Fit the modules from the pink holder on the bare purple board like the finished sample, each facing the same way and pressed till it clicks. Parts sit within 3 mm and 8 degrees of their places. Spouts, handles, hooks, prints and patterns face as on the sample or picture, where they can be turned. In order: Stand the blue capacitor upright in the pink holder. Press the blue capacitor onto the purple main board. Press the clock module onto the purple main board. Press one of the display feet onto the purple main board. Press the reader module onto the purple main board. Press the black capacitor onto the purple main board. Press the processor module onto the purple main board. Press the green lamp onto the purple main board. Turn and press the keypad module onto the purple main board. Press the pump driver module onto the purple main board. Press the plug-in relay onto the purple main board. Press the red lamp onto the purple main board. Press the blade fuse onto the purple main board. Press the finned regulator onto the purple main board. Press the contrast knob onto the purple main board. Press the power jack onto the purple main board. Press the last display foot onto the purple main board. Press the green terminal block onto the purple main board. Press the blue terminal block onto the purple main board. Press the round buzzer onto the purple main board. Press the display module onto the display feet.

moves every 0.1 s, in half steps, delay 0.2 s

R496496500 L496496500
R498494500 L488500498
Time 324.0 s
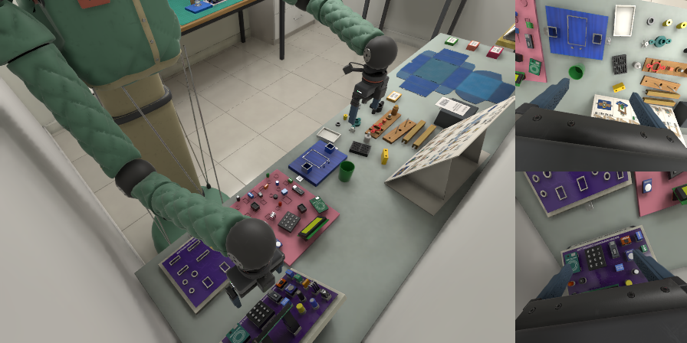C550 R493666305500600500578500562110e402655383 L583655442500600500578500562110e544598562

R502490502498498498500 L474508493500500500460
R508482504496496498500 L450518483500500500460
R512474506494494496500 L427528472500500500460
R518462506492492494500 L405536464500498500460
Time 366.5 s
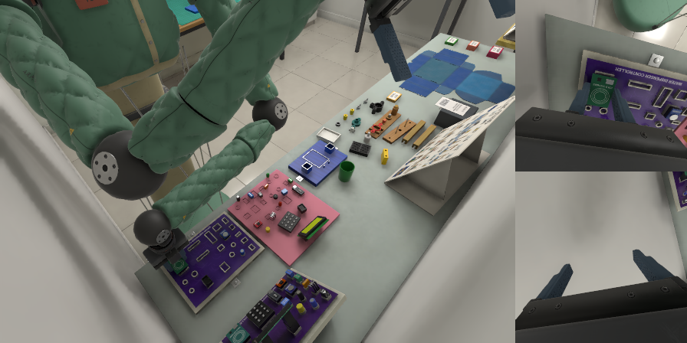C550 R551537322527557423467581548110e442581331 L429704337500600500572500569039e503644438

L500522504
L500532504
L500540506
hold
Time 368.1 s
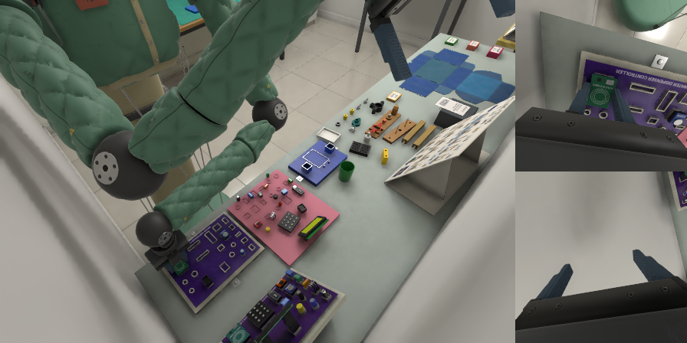C550 R551537322527557423467581548110e443581331 L429706337500600500572500569039e503644439

hold
hold
hold
hold
hold
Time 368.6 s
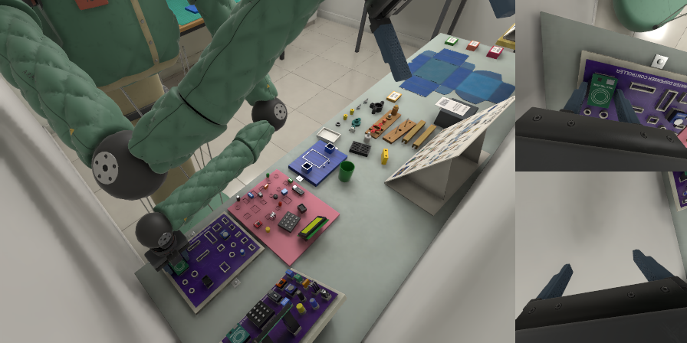C550 R551537322527557423467581548110e443581331 L429706337500600500572500569049e502644438

hold
L498498504
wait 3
L500482502
L504468508
L523462533
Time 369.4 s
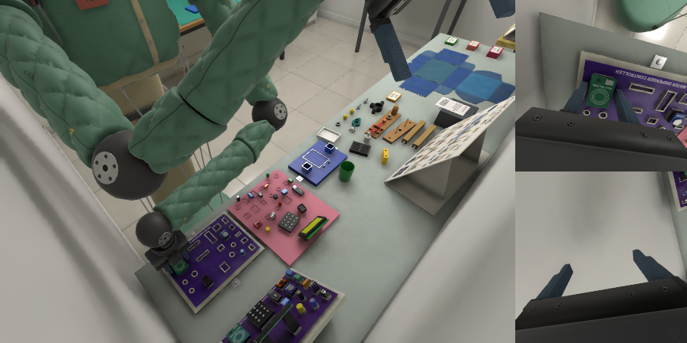C550 R551537322527557423467581548110e443581331 L429706337500600500572500569049e503644439

L542468563500500500476
L560478589e568494576
L571490602e576488592
L579496610e579484602
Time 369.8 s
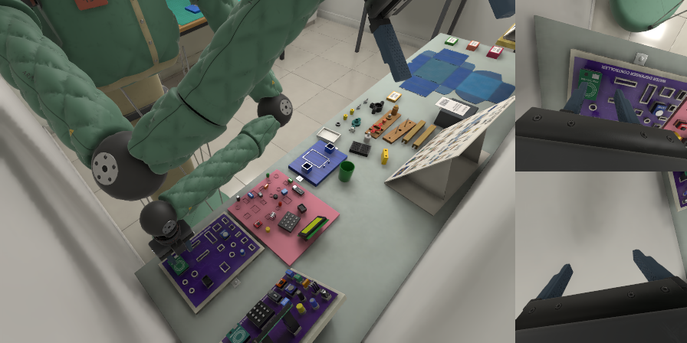C550 R551537322527557423467581548110e443581331 L435699346500600500572500569034e512643449

L575498608e573482604
L577500608e571476608
L573498606e565470606
L573498602e561464605
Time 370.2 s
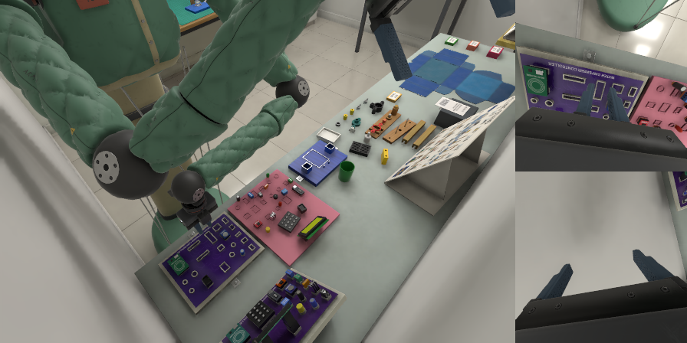C550 R552537322527557422467581548110e442581331 L452699369500600500572500569025e528640472

L566500594e552462599
L556504581e542464583
L542508563e530472561
L527514543e519480542
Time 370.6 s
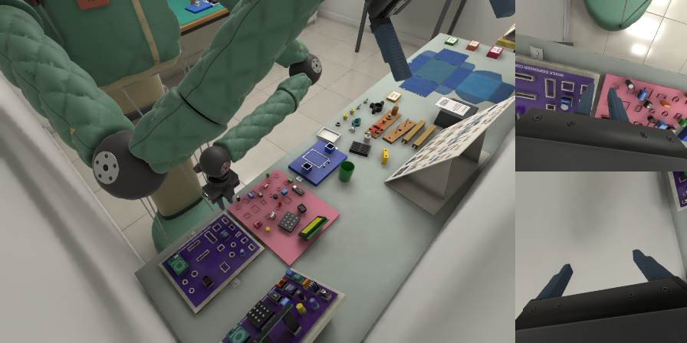C550 R551537322527557423467581548110e442581331 L467699389500600500572500569025e539632494

L515516524
L504510508
hold
hold
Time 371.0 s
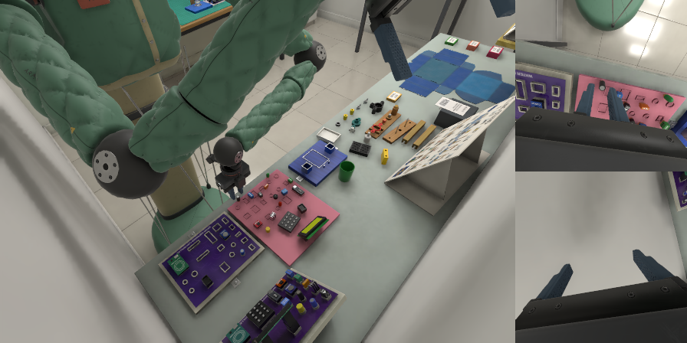C550 R551537322527557423467581548110e442582330 L473702397500600500572500569025e542630500

hold
L498498502
hold
L498506500
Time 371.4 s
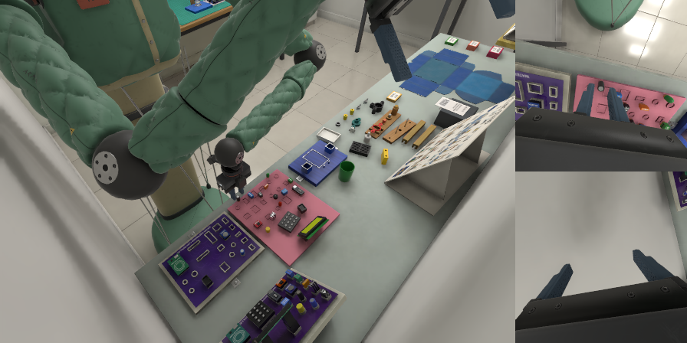C550 R551537322527557423467581548110e442582331 L473702397500600500572500569025e542630500

L496520500
L496526500
L498524500
L500516500
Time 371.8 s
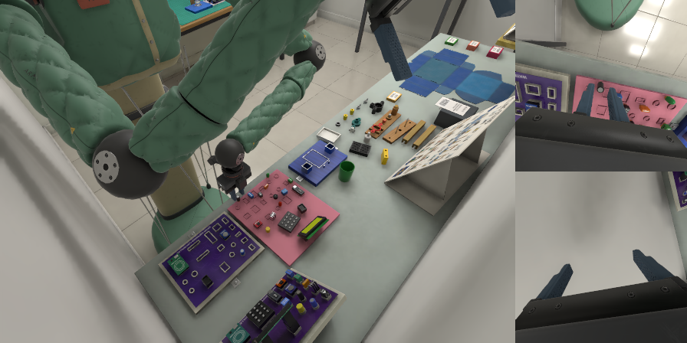C550 R551537322527557423467581548110e442582331 L473705397500600501572500569025e540631501

hold
hold
L496496500500500500475
hold
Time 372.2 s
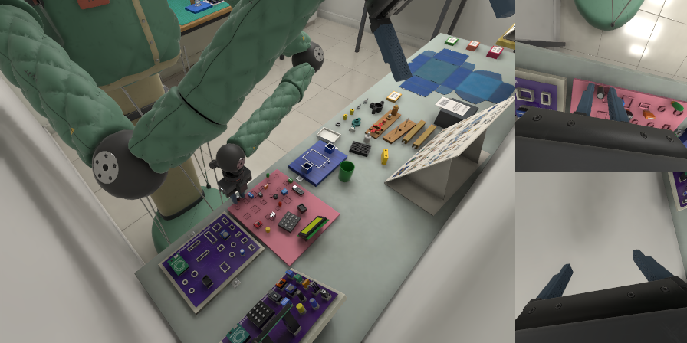C550 R551537322527557423467581548110e442582331 L473708397500600500572500569025e540632501

hold
hold
hold
hold
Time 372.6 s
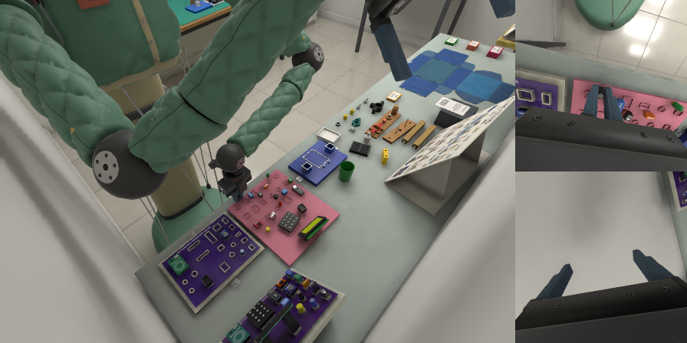C550 R551537322527557423467581548110e442582331 L473708397500600500572500569011e540632501

L498480498
L498462492
L497448466
L494444434500500498500e504498434
L491456398e494506402
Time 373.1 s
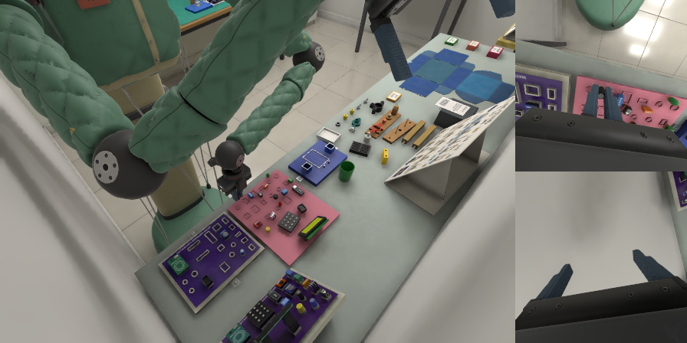C550 R551537322527557422467581548110e442582331 L473702394500600500572500569011e541631498

L491476374e479512386
L491494372e471514387
L491500378e469508395
L492508402e472506415
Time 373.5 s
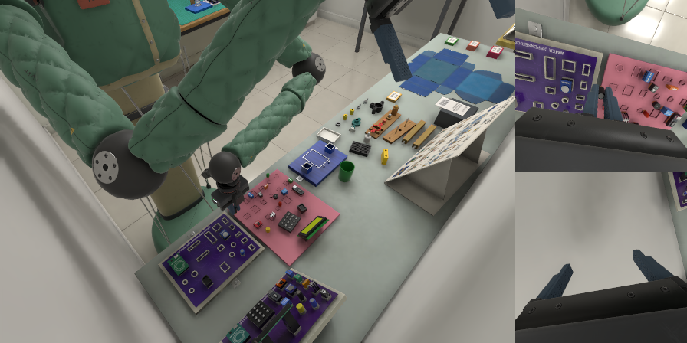C550 R551537322527557423467581548110e442582331 L472697370500600501572499569011e537633477

L494512424
L495520452
L495522476
L498514492
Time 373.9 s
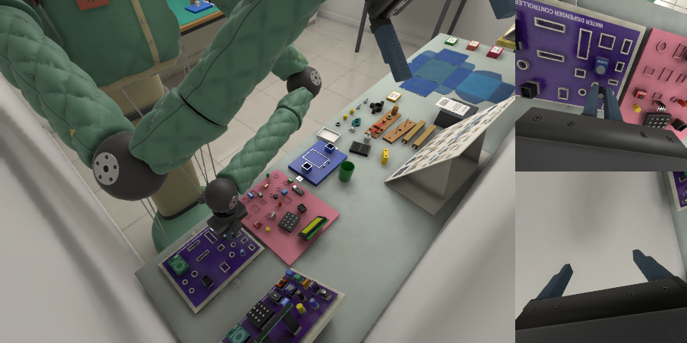C550 R551537322527557423467581548110e442581331 L471700353500600501572499569011e531635463

hold
L498498500
hold
hold
L496502502
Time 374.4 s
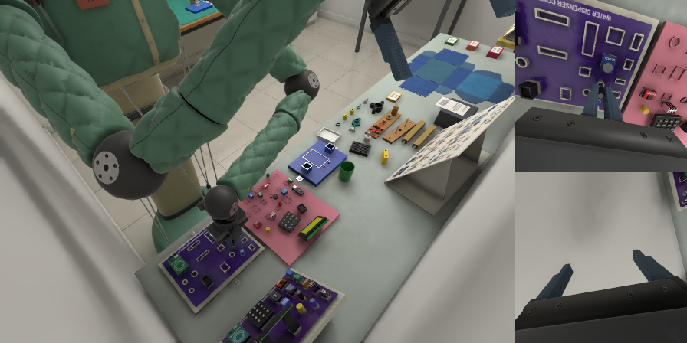C550 R551537322527557423467581548110e442581331 L471702352500600500572500569011e530635462

L496508502
L496512500
L496514500
L496516502
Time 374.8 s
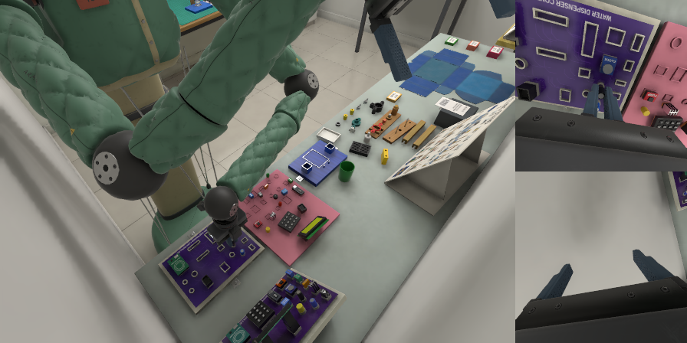C550 R551537322527557423467581548110e442581331 L470704352500600500572500569011e530636462

L498520504
L498528506
L498532506
hold
